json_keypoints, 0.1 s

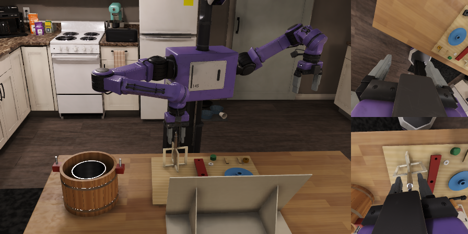R 387 -228 1019, 0 0 -100, 14 99 0, 43. L 483 329 1223, 0 0 -100, 0 -100 0, 94. Base. Camera 1543 -710 1695, -84 35 -41, 37 93 3
{"right": {"points": [386.1, -228.2, 1138.8, 382.2, -259.8, 1018.9, 390.9, -197.2, 1018.7]}, "left": {"points": [482.7, 328.6, 1342.6, 482.5, 271.5, 1222.7, 482.6, 385.5, 1222.6]}, "base": [0.0, 0.0, 0.000]}

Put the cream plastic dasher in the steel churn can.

{"right": {"points": [385.6, -229.1, 1127.8, 382.0, -260.4, 1007.8, 390.8, -197.8, 1007.8]}, "left": {"points": [482.7, 328.3, 1342.6, 482.7, 271.1, 1222.6, 482.7, 385.1, 1222.5]}, "base": [0.3, 0.0, 0.000]}
